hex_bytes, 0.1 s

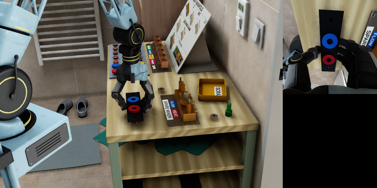R -66 684 1191, 0 100 0, 100 0 7, 51, tips 0 -39 176, 30 35 178, 0 35 178, -30 35 178. Camera 724, -3 47 88, 100 6 0

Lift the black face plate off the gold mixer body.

800800800800800800AAC800732825800876814800889819800876814
